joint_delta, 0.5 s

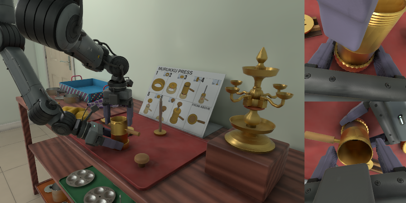R joints -29 -6 -28 100 56 -68 130, 203 -99 109, 0 0 -100, -33 94 0, 78. L joints -5 3 -80 43 35 19 -156, 200 -97 28, 63 -65 -42, -72 -70 0, 73. Torso joints 741. Base. Camera -364 -581 401, 83 49 -28, 51 -86 1

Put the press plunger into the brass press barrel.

R497492506499501506510500 L495492507490507505500490 B500500500
